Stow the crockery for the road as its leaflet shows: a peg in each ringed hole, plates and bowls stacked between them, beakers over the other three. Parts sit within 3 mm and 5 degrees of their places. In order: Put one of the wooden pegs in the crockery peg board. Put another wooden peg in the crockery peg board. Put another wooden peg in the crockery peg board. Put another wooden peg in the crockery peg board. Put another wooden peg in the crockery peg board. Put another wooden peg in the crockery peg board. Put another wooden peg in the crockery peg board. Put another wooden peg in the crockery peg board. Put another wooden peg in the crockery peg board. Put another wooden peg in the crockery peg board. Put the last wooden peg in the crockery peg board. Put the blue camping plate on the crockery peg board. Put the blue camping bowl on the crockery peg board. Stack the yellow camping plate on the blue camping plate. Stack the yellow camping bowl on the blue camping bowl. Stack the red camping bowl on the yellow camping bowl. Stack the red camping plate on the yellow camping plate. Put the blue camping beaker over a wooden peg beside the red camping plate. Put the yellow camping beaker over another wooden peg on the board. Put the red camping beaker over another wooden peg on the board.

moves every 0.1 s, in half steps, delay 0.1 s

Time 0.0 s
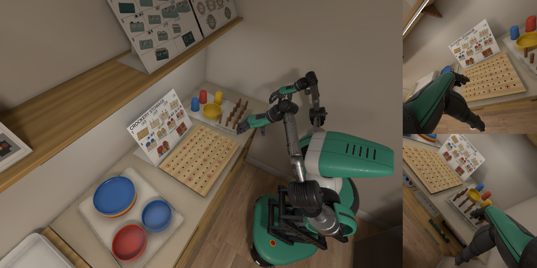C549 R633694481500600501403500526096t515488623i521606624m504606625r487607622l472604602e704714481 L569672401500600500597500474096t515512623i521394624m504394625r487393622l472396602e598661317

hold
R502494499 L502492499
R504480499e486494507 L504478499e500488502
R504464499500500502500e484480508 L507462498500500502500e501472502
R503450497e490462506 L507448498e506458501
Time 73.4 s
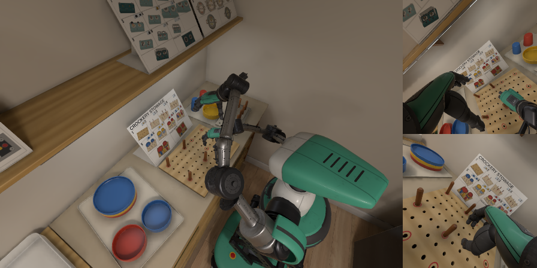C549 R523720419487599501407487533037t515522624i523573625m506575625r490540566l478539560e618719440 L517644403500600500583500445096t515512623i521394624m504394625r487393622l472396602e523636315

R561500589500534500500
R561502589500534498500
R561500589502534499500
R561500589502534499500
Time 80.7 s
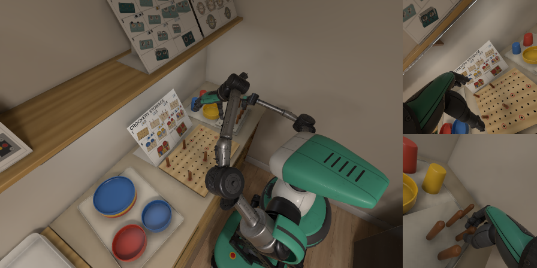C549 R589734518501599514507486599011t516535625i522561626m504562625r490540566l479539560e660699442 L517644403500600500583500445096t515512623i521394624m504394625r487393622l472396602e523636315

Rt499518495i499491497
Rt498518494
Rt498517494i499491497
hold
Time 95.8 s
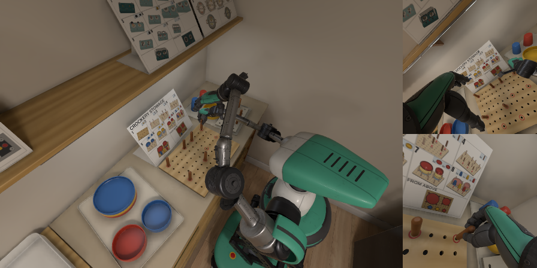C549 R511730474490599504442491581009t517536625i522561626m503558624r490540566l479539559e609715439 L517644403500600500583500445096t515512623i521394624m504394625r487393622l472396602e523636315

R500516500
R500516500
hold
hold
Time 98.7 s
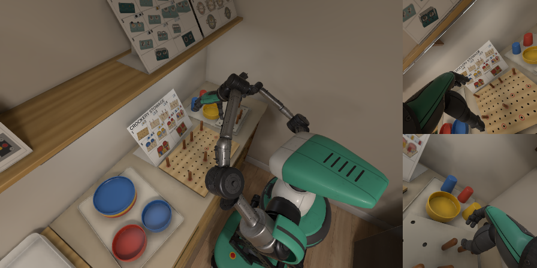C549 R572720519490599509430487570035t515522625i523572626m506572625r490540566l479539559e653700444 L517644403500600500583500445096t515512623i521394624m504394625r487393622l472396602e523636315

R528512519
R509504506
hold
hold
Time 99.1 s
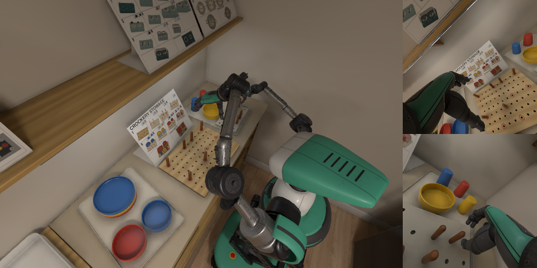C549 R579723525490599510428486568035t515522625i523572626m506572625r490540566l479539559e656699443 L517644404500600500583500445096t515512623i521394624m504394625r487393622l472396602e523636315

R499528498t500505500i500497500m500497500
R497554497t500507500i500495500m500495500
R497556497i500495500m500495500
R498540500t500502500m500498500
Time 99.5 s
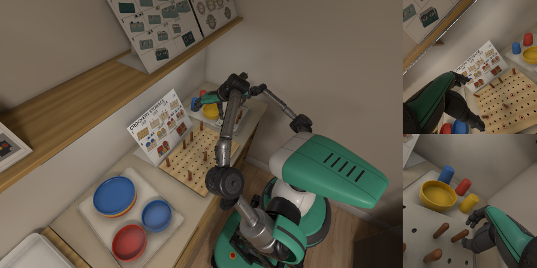C549 R579728524490599510428487568029t515525625i523570626m506569625r490540566l479539559e656701443 L517644403500600500583500445096t515512623i521394624m504394625r487393622l472396602e523636315

R500522500t500507498i500497499m500497499r500500499
Rt500501500i500498500m500498500r500501500
Rt500505499i500497500m500498500
Rt501508498i500496499m500496499r500501498l500501498
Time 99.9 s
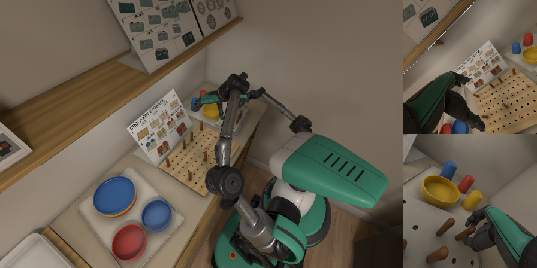C549 R578734524490599510428486568019t515531624i523565625m506565625r490540565l479539559e657702442 L517644403500600500583500445096t515512623i521394624m504394625r487393622l472396602e523636315

Rt501507500i498496500m498496501r500500501l500500501
Rt501508500i498496500m498495500r500499501l500500501
Rt500506500i498496500m498495500
Rt500509499i499496500m499493498
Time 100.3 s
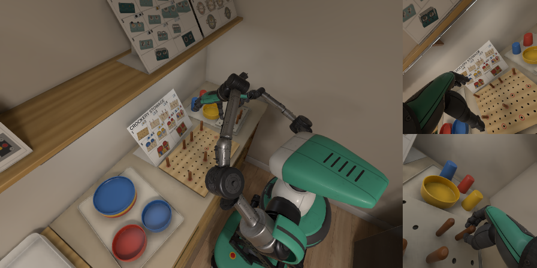C549 R578734524490599510428486568012t516536624i522562625m505563626r490540566l478539559e657702442 L517644403500600500583500445096t515512623i521394624m504394625r487393622l472396602e523636315

Rt499512498i499496500m499492497
Rt499515496m500491496
Rt499518494i500494498
Rt499516494
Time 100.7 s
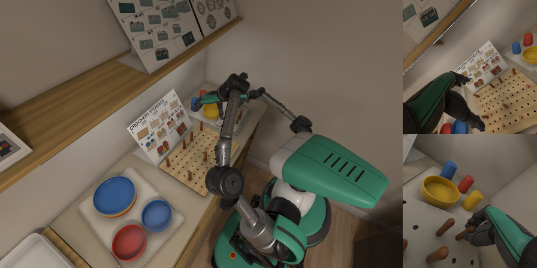C549 R578734524490599510428486568009t515537626i521562627m502562626r490540566l478539560e657702442 L517644403500600500583500445096t515512623i521394624m504394625r487393622l472396602e523636315

hold
hold
hold
R500486500
R500470500
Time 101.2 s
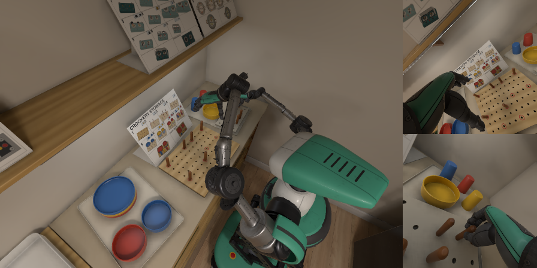C549 R579734524490599510428486568008t515539625i522561626m502563626r490540566l478539560e657702442 L517644403500600500583500445096t515512623i521394624m504394625r487393622l472396602e523636315

R498456500
R499452498
R494438490
R488422483
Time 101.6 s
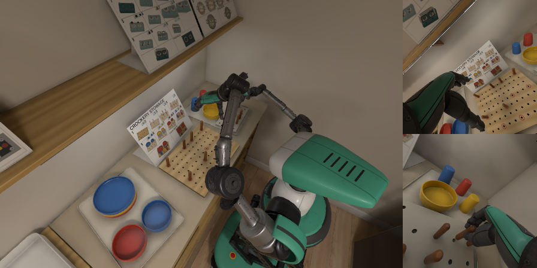C549 R578726524490599510428486569008t515539625i522561626m502563626r490540566l478539560e656700443 L517644403500600500583500445096t515512623i521394624m504394625r487393622l472396602e523636315

R482410473
R477406466
R467418449500498500500
R456442434500496500500
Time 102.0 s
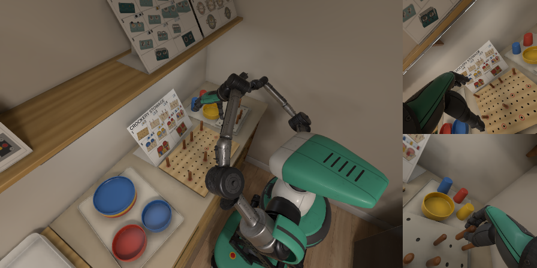C549 R575709519490599510429486569008t515539625i522561626m502563626r490540566l478539560e653697445 L517644403500600500583500445096t515512623i521394624m504394625r487393622l472396602e523636315

R449478422500496502500
R446508415500496502500
R445524413500494500500
R445528413500494500500
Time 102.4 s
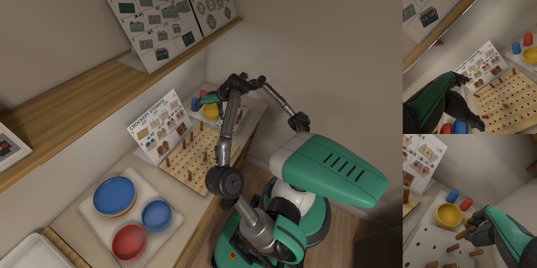C549 R565703503489599510427485567008t515539625i522561626m502563626r490540566l478539560e653697445 L517644403500600500583500445096t515512623i521394624m504394625r487393622l472396602e523636315

R443528412500494500500
R443528412498494501500
R443528412498494501500
R443528412500494500500
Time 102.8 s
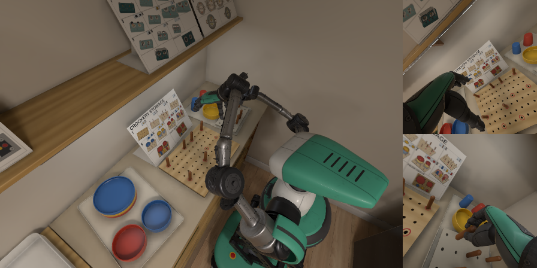C549 R553709485489599510425485564008t515539625i522561626m502563626r490540566l478539560e651701445 L517644403500600500583500445096t515512623i521394624m504394625r487393622l472396602e523636315

R443528412500494500500
R443528412500494500500
R445528413500494500500
R445528413500494500500
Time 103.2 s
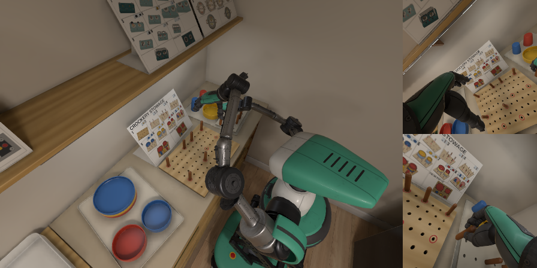C549 R541715467488599509422485561008t515539625i522561626m502563626r490540566l478539560e643708445 L517644403500600500583500445096t515512623i521394624m504394625r487393622l472396602e523636315

R443528412500494500500e444528495
R443528412500494500500
R445528413500494500500
R446528415500494502500
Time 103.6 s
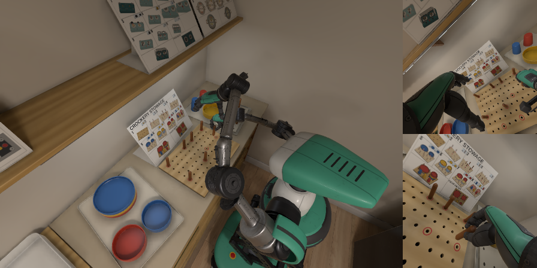C549 R530721448488599509420485558008t515539625i522561626m502563626r490540566l478539560e631714443 L517644403500600500583500445096t515512623i521394624m504394625r487393622l472396602e523636315

R455530430
R468530447502498500500
R482520471502498500500
hold
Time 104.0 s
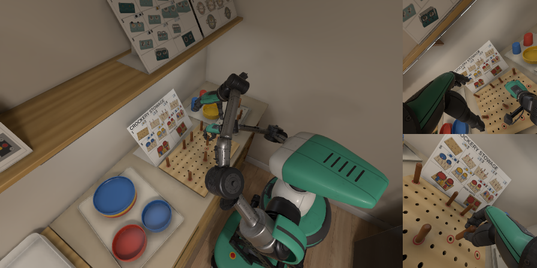C549 R520728433487599509418484556008t515539625i522561626m502563626r490540566l478539560e620720440 L517644403500600500583500445096t515512623i521394624m504394625r487393622l472396602e523636315

hold
hold
R501502496499500498500
R501504494497500495500
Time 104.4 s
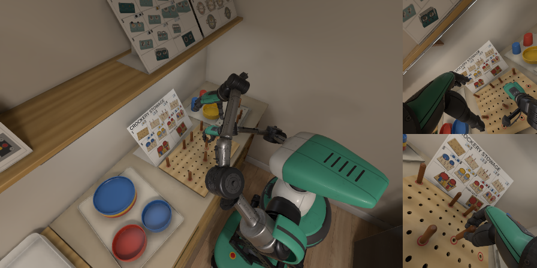C549 R519729432487599509418484555008t515539625i522561626m502563626r490540566l478539560e619721439 L517644403500600500583500445096t515512623i521394624m504394625r487393622l472396602e523636315

R501508496497500495500
R502510499
R502512499
R502514500
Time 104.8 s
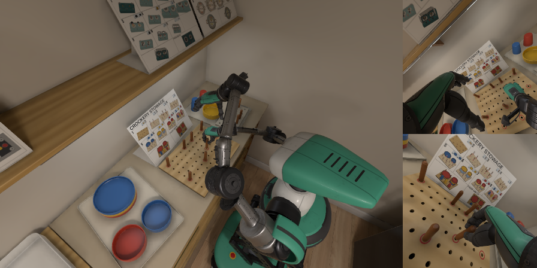C549 R520730431489599507418487555008t515539625i522561626m502563626r490540566l478539560e618721439 L517644403500600500583500445096t515512623i521394624m504394625r487393622l472396602e523636315

R500516500
R500514500
R500508500
hold
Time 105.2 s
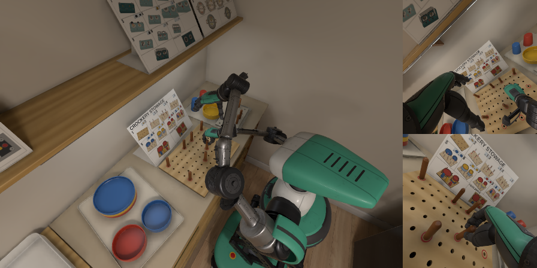C549 R520734431489599508418487555008t515539625i522561626m502563626r490540566l478539560e620722438 L517644403500600500583500445096t515512623i521394624m504394625r487393622l472396602e523636315

hold
Rt499503499i500497499m501495498
R500500500t500499500i500499500m500499500
Ri500501500m500501500
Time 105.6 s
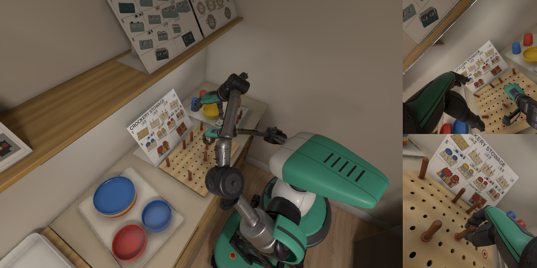C549 R520734431489599508418487555009t515538625i522561626m502562626r490540566l478539560e620722438 L517644403500600500583500445096t515512623i521394624m504394625r487393622l472396602e523636315

Rt500499500i500502500m500502500
Rt500499500i499503500m500503500
R500492500t500498500i499503500m499503500
R501458502t500489499i500508499m501508499
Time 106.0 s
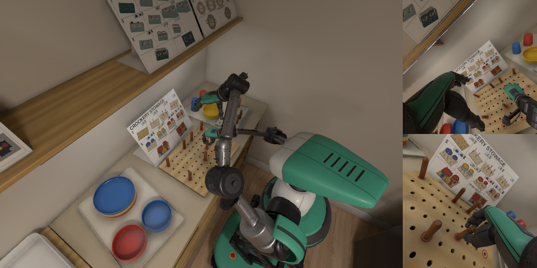C549 R520734431490599508418487555014t515536625i522563626m502565626r490540566l478539560e620722438 L517644403500600500583500445096t515512623i521394624m504394625r487393622l472396602e523636315

R506424510t500485499i501511499m502511499
R524430537500502500500t500488499i502508499m503508499
R544456566500506500500i502502500m503502500e542470522
R555482587500508500500m502497500e569472521
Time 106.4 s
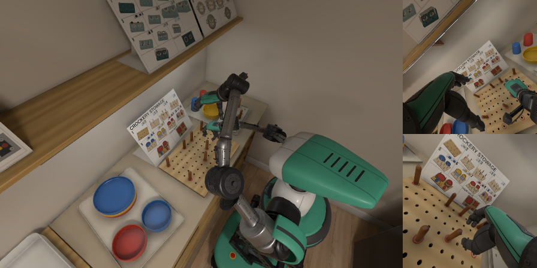C549 R523722436489599508418487556037t515523624i523573625m504575625r490540566l478539560e618718440 L517644403500600500583500445096t515512623i521394624m504394625r487393622l472396602e523636315

R560494595500510500500
R561498597500510500500m501498500
R561500595500510500500
R561500597500510500500
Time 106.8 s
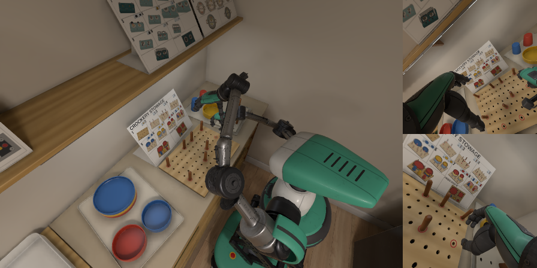C549 R535720456490599508422487561035t515522624i524572625m506572625r490540566l478539560e634713444 L517644404500600500583500445096t515512623i521394624m504394625r487393622l472396602e523636315

R561502597500510500500
R561502597500510502500
R561500597501510502500
R561500595502510500500
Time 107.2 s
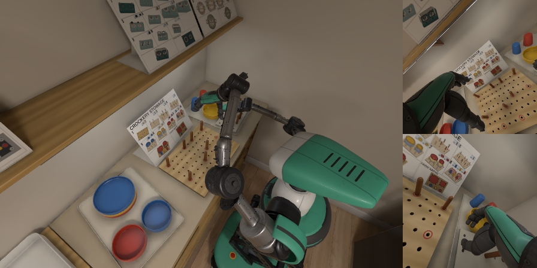C549 R548720477490599509427487567035t515522624i524572625m506572625r490540566l478539560e648706444 L517644403500600500583500445096t515512623i521394624m504394625r487393622l472396602e523636315

R561500595500510500500
R561500595500510500500e534462496
R561500595500510500500
R561502595500510500500
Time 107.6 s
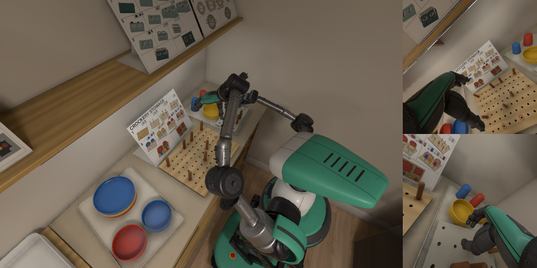C549 R561720497491599510431487571035t515522624i524572625m506572625r490540566l478539560e657699443 L517644403500600500583500445096t515512623i521394624m504394625r487393622l472396602e523636315

R560502595502508500500
R559500596502508500500
R560500595502510500500
R560500595500510500500
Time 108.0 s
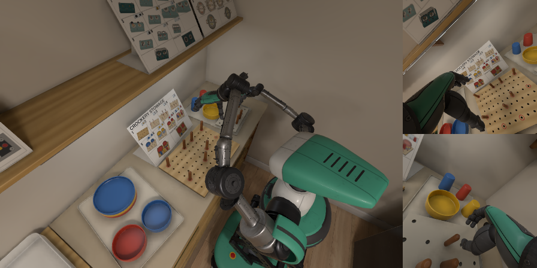C549 R573720517491599510436486576035t515522624i524572625m506572625r490540566l478539560e658697443 L517644403500600500583500445096t515512623i521394624m504394625r487393622l472396602e523636315

R556502592502510499500
R545510577502508499500
R534518555502506499500
R517512531
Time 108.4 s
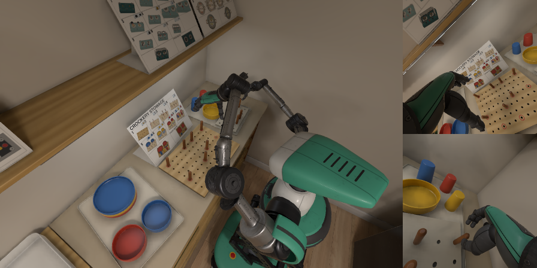C549 R585722535491599510441486579035t515522624i524572625m506572625r490540566l478539560e651700445 L517644404500600500583500445096t515512623i521394624m504394625r487393622l472396602e523636315

R506504510
hold
hold
R500526498t500502500i500498500m500497500
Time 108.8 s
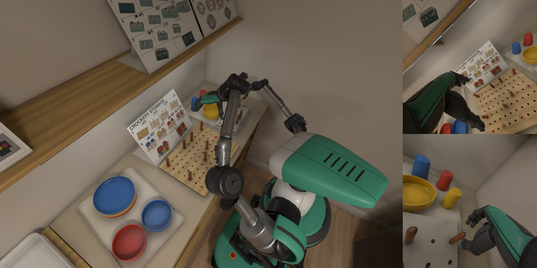C549 R586723538492599511441486580035t515522624i524572625m506572625r490540566l478539560e649701445 L517644403500600500583500445096t515512623i521394624m504394625r487393622l472396602e523636315

R500552498t500504500i500496500m500495500
R500556500i500496500m500495500
R500540500t500504500i500496500m500495500
R499520498t500503500i500496500
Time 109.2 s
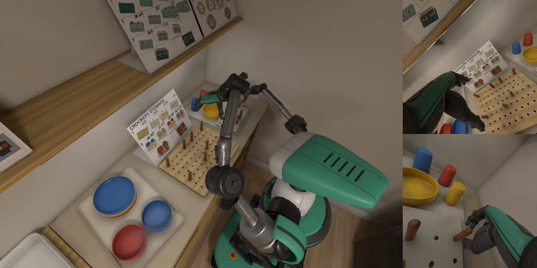C549 R586732538492599511441486580028t516525624i524568625m506567625r490540566l478539560e650703444 L517644404500600500583500445096t515512623i521394624m504394625r487393622l472396602e523636315

Rt499503500
Rt500504499m500497499r500500499l501500499
Rt500501500m500500499l501500500
R502500500t501505500i498496500m498496500
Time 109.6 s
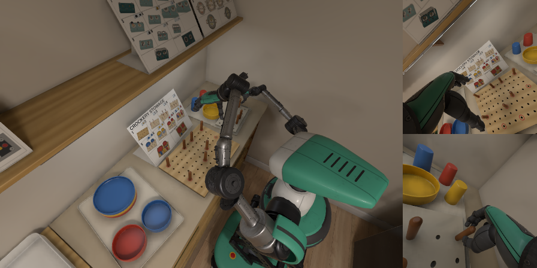C549 R586734537492599512441486580020t515529624i524565625m506564625r490540566l479539559e650704444 L517644403500600500583500445096t515512623i521394624m504394625r487393622l472396602e523636315

Rt500507501m498495500
Rt500508500i498496500
Rt501510499i499495499m499493498
Rt501512498i499496500m500493497
